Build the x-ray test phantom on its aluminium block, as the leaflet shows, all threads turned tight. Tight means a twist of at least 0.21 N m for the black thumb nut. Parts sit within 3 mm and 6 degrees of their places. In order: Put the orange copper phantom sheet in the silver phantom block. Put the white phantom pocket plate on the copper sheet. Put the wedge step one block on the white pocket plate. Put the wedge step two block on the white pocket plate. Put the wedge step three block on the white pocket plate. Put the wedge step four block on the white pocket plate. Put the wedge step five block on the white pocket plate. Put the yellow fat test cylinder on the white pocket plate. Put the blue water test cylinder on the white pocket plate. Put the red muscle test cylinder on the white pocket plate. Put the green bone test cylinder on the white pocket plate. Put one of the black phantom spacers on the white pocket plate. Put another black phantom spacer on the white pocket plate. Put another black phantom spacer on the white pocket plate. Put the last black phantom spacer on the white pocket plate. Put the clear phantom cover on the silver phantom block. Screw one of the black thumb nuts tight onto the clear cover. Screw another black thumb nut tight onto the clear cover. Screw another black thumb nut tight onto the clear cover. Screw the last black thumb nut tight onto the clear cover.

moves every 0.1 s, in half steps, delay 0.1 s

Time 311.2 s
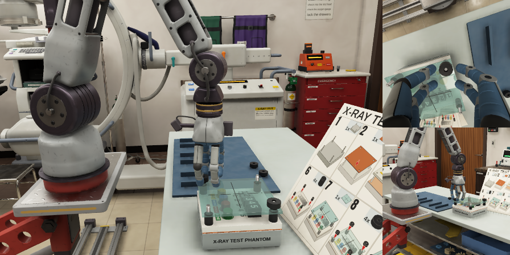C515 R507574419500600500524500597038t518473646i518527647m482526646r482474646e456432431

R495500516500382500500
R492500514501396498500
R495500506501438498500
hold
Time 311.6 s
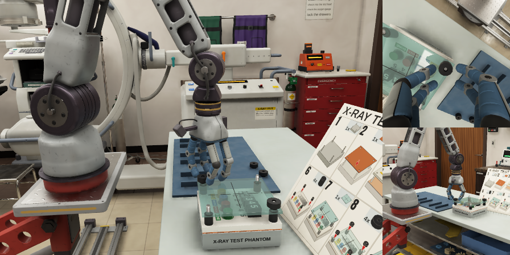C515 R506574423500600500438500578038t518473646i518527647m482526646r482474646e455432433

hold
hold
R502502501t500502500i500496499m500499500r500502500
Rt500505500i500493499m500495500r500506500
Rt500508500i500490499m500492500r500509500
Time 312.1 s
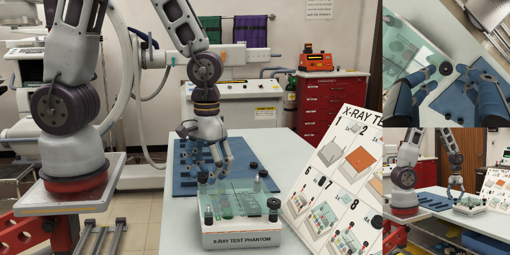C515 R506574423500600500431500572036t518474646i518526647m482526646r482474646e455432433

Rt500510500i500489500m500489500r500511500
Rt500511500i500490500m500489500r500510500
R500502500500506500500t500507497i500488495m500490496r500510496
R504502495500544500500t500516492i500475487m500481490r500520489
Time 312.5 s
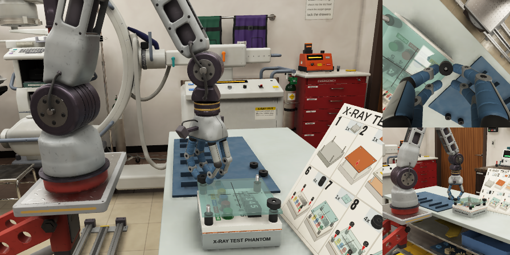C515 R506574423500600500431500572022t518481648i518519648m482515646r482485647e455432433

R506502489500586500500t500524486i500464479m500474483r500528482
R507500483500610500500i500467481m500480487r500521487
R503500482500616500500t500527487i500464481m500479488r500522488
R500500483500616500500
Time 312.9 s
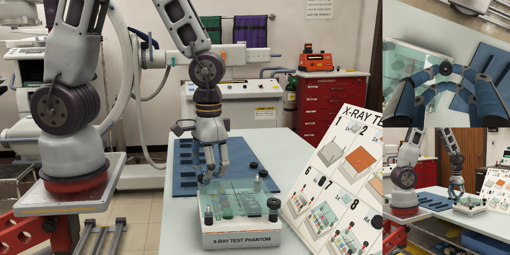C515 R507574421500600500473500596020t518482646i518517646m482506641r482495641e456432432

R497500483500614500500
R492500484500614500500
R491500486500616500500
R487500488500616500500
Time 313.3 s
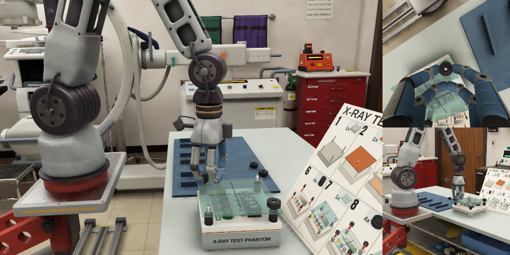C515 R507574417500600500552500586019t518482646i518518646m482506641r482496642e456432430

R484500491500616500500
R484500495500614500500
R484500498500612500500
R484500501500598500500
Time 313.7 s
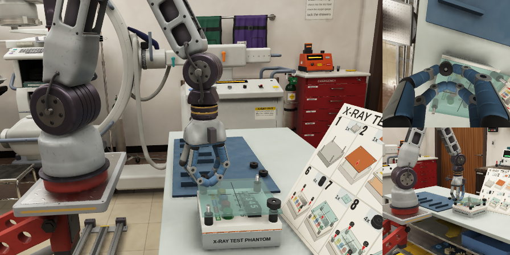C515 R504574415500600499595500531019t518482646i518518646m482506641r482496642e455432430

R488500503500580500500
R489500504502570501500
R491500506502570501500
R491500506500570500500i500463480m500478488
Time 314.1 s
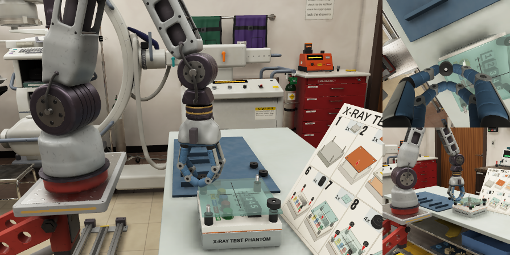C515 R501574416500600500592500461019t518482646i518518646m482506641r482496642e453431430

R492500507500568500500
R494500508500568500500
R494500511500570500500
R494500511500570500500
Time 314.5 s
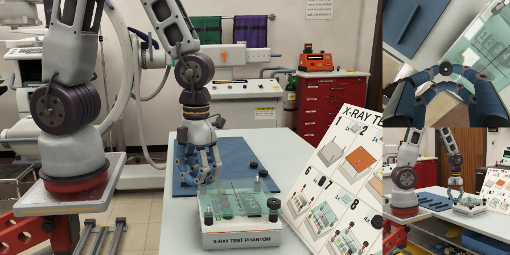C515 R500574417500600500563500422019t518482646i518518646m482506642r482496642e452431431

R497500510500570500500
R497500510500570500500
R499500512500570500500
R500500510502568501500
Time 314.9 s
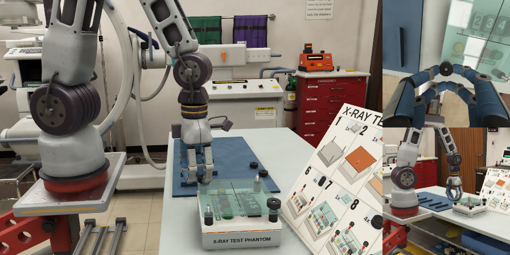C515 R499574419500600499519499402020t517482646i518518646m482506642r482496642e451431432

R502500511502566501500t502525488i499463479
R501500508500552500500i499463479
R501500506500536500500i499463479
R502500504500526500500i499463479
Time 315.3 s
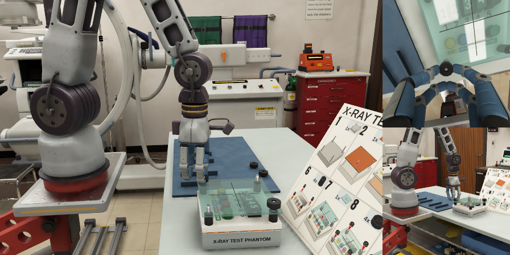C515 R499574421499600500476499403020t518482646i518518646m482506642r482496642e451431432

R502500504500524500500i498463479
R500500500500500500500i498463479
Ri498463479
Ri498463479
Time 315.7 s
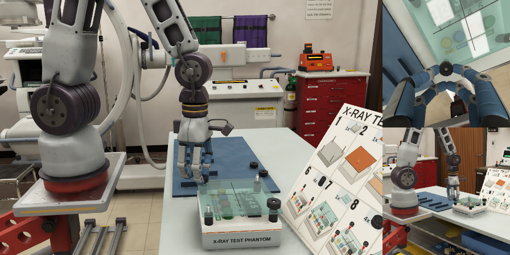C515 R499574421499600500465499406020t518482646i518518646m482506642r482496642e452431432

Ri498463479
Ri498463479
Rt500524489i498464480m500479488r500520487
Rt500512496i499481493m500490495r500510495
R500498500t501500500i500499500m500499500r500501500
Rt501500500i500501500m500501500r500499500
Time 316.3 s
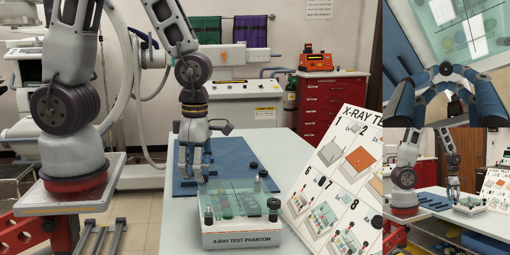C515 R499574421499600500468499405021t518482646i518518647m482506642r482495642e451431432

Rt500500499
Rt500500499i500500499m500500499r500500499
Rt500499500i500501500m500501500r500499500
Rt500495500i500504500m500506501r500494501
Rt500491500i500507500m500514503r500485503
Rt500493500i500505500m500515503r500484503
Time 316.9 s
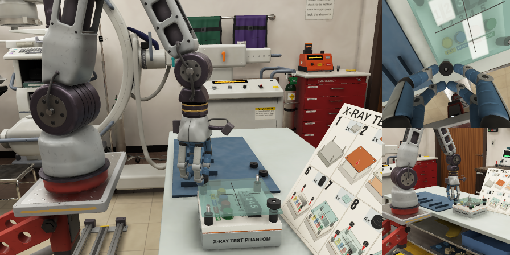C515 R499574421499600500467499405028t518478646i518522647m482509643r482492643e451431432

Rt500498501m500512503r500487503
R502494501
R505476504500496500500t500502500r500496501
R513464512500490500500
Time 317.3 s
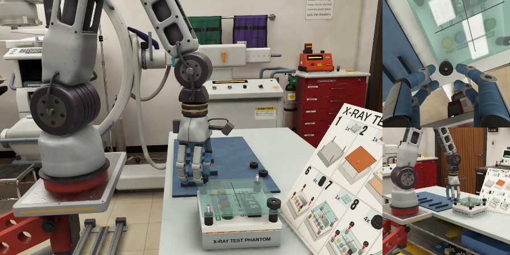C515 R499574421499600500467499406038t518472647i518527647m482524646r482476646e451430433

R535470531500474500500m500501500
R559490551500456500500m500501500
R580510570500440500500
R593522579500432500500
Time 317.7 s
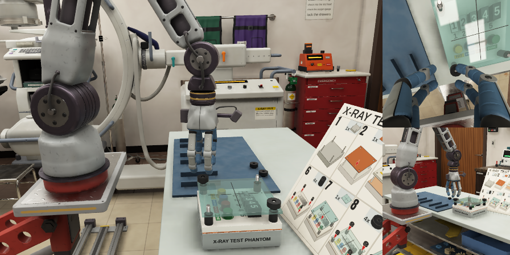C515 R506568427499600499484499401037t518474646i518527647m482526646r482474646e450430435

R598528583501430498500
R598528583503430500500
R601530582503428500500
R601530582501430498500
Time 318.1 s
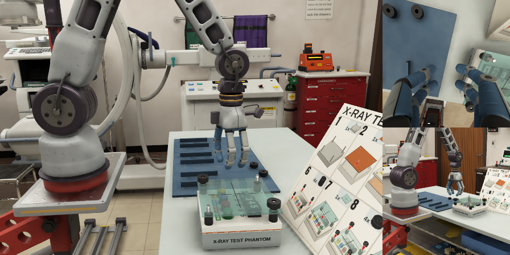C515 R523573441499600499527499404037t518474646i518527647m482526646r482474647e467436441

R591528575501436498500
R580526564501446498500
R560524547501460498500
R539520531501474498500
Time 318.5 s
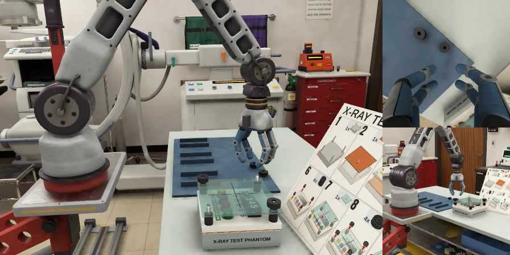C515 R544579459499600499571500430037t518474646i518527647m482526646r482474647e482446449

R518512516
R506506505501496498500
hold
hold
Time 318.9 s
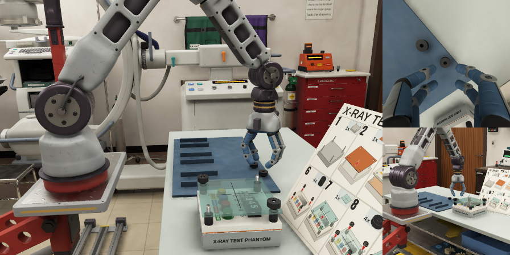C515 R550582463500600499579500439037t518474646i518527647m482526646r482474647e487450452

hold
hold
hold
R497520500
R497538500502500501500
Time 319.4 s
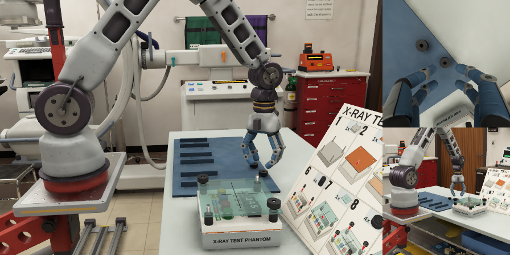C515 R550582463500600500579500439037t518474646i518527647m482526646r482474647e487449452

R497546500
R500536500
R500526500
R500516500t500501500i500498500m500499500r500502500
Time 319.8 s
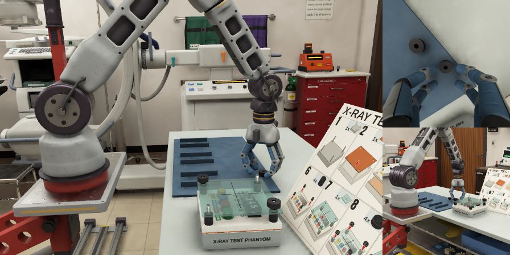C515 R549591463500600500579501439037t518474646i518527647m482526646r482474647e491453452

R500510500t500505500i500494500m500495500r500505500
R500506500t500508500i500491500m500492500r500508500
Rt500510500i500489500m500489500r500510500
Rt500505500i500498500m500495500r500504500
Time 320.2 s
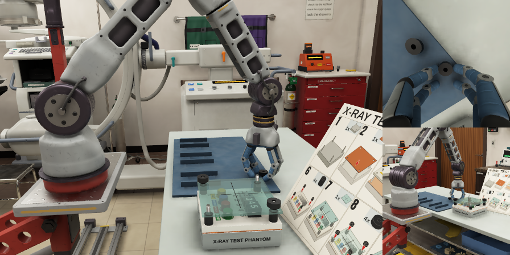C515 R549593463500600500579500439024t518480647i518520647m482521647r482480647e492455453

Rt500503498i500494497m500496498r500505498
Rt500507497i500487495m500492496r500509496
R498496499t500510495i500482492m500488494r500513494
R494474488500492500500t500510496i500484494m500490496r500510496
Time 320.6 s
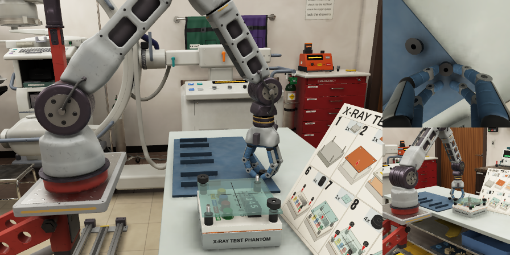C515 R549593463500600500579500439021t518481646i518518646m482512644r482489644e492455453

R485448469500478500500t500512496i500483494m500493498r500507498
R470430436500454500500
R458428409500434500500
R450430393500420500500
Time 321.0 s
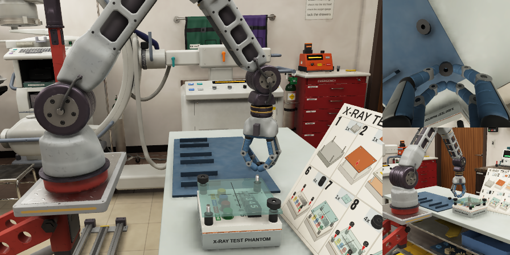C515 R545582454500600500591500458020t518482646i518518646m482507642r482494642e486448448

R448438392498418499500
R451444402498422499500
R455452412499430502500
R463470423499436502500
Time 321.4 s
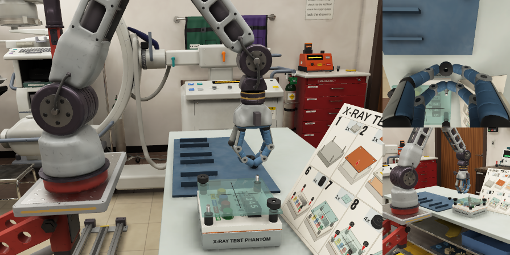C515 R534569433501600501599499512020t518482646i518518646m482507642r482494643e471438437

R462486424499438502500
R455494412497428500500
R446496398498414499500
R439500390498406499500
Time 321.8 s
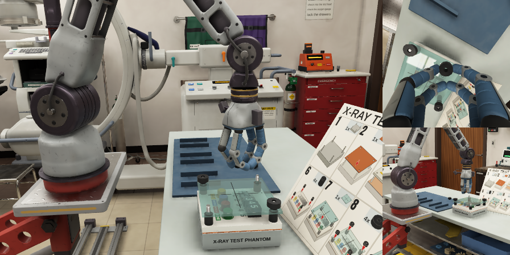C515 R525566416500600500582500557020t518482646i518518646m482507642r482494643e463435431

R437500391497406500500
R441502399497412500500
R447506414497422500500
R459514435499440502500
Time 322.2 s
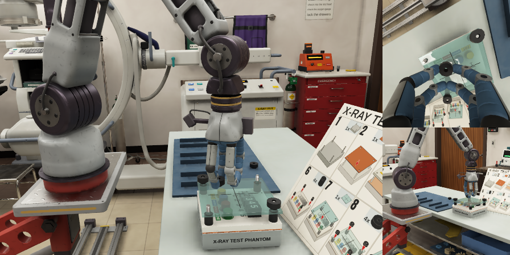C515 R513566394501600500532499595020t518482646i518518646m482507642r482494643e456433423

R472518457499460502500
R487516478499480502500
hold
hold
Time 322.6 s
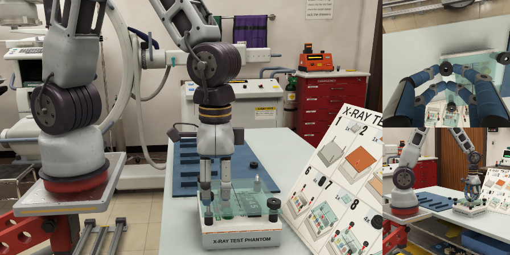C515 R508569387500600500508500600020t518482646i518518646m482507642r482494643e456434418

R500500500498500499500
hold
hold
hold
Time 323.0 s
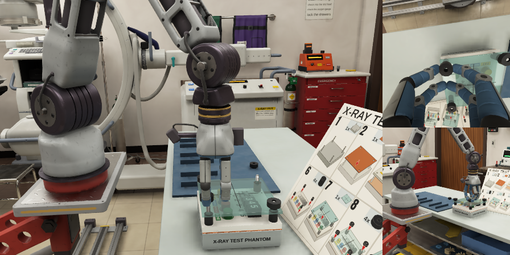C515 R508569387500600500508500600020t518482646i518518646m482507642r482494643e456434418

R502502501
R504504501
R506508499500500503500
R504510498
R501512498500500500500
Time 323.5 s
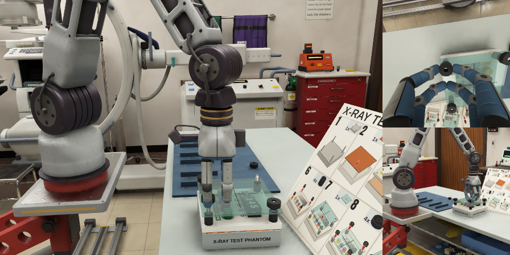C515 R508571387499600500508500600020t518482646i518518646m482507642r482494643e457434418

R497510500
R499512502
R500510500
R500508500
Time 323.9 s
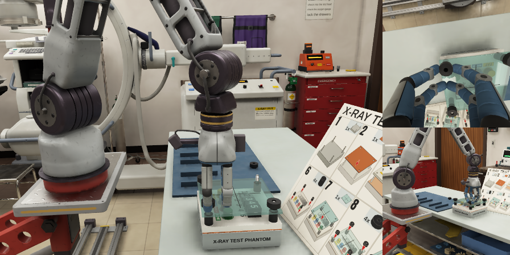C515 R508573387500600500508500600020t518481646i518518646m482507642r482494643e458435417

hold
R500500500
hold
R500500497500516500500
R499500492500560500500
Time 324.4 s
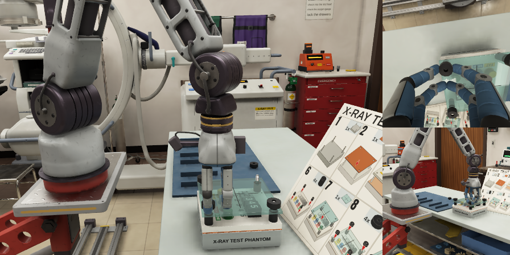C515 R508573387500600500508500600020t518481646i518518646m482507642r482494643e459436417

R495500486500602500500
R491500486500622500500
R487500488500626500500
R483500490500626500500
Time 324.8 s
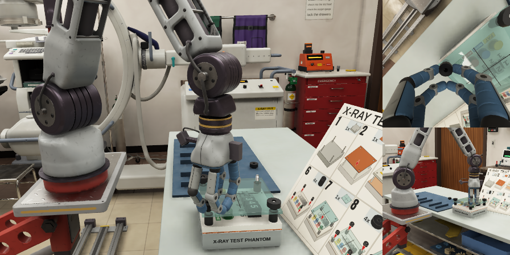C515 R507573384499600500571501571020t518481646i518518646m482507642r482494643e459436416

R482500494500628500500
R481500499500628500500
R480502503500626500500
R482502507501626498500
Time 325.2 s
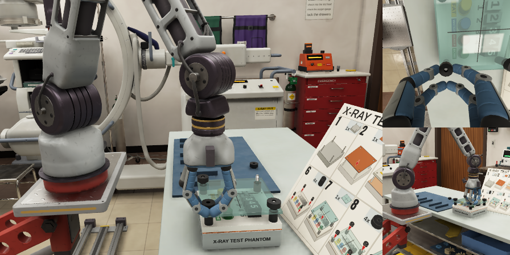C515 R503573383499600500599501489020t518482646i518518646m482507642r482494643e457435415

R484500511501626498500
R486500515500628500500
R490502517500628500500
R493500520500626500500
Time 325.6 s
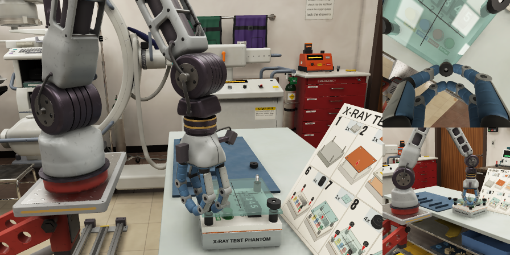C515 R500574385500600500553500415020t518482646i518518646m482507642r482494643e455434416

R497500520500626500500
R502502521500626500500
R507502520500626500500
R511500518500626500500
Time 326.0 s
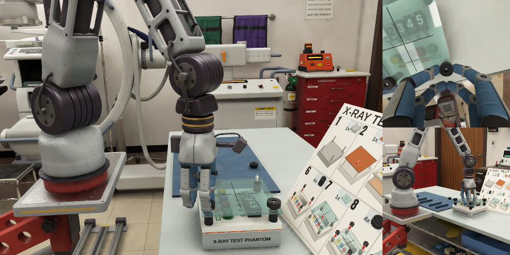C515 R500574388500600500468500405020t518482646i518519647m482507642r482494643e454433418

R514500515501628498500
R516500512501628498500
R518502509500626500500t500507497i499488496m500497499r500503499
R519502504500626500500t500502500i500497500m500499500r500501500
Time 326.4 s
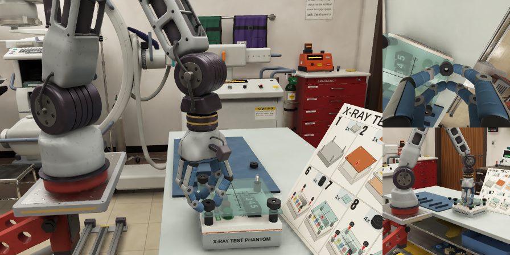C515 R503574391500600500406500466020t518482646i518519647m482507642r482494643e455433419

R517500500500612500500t500499500i500501500m500501500r500499500
R510500500500568500500
R504502501t500499500i500501500m500501500r500499500
Rt500499500m500501500r500499500
